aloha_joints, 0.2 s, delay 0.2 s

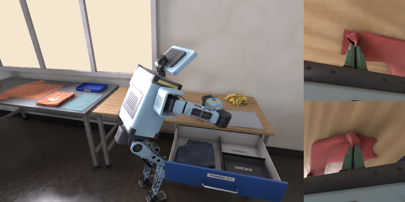R joints 100 43 -84 115 71 -66 72, 483 -104 228, 19 36 -91, 4 -93 -36, 4. L joints 87 61 -75 139 -105 79 -49, 337 188 221, 0 -25 -97, 83 -54 14, 3. Torso joints 394. Base. Camera -472 -1144 1031, 36 82 -44, 91 -42 -3
[1.516, 1.067, -1.307, 2.420, -1.837, 1.376, -0.859, 0.03, 1.744, 0.759, -1.473, 2.011, 1.239, -1.148, 1.256, 0.03, 0.394, 0.000, 0.000, 0.000]

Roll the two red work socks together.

[1.465, 1.080, -1.320, 2.422, -1.856, 1.316, -0.880, 0.06, 1.699, 0.799, -1.478, 2.042, 1.208, -1.097, 1.252, 0.06, 0.394, 0.000, 0.000, 0.001]
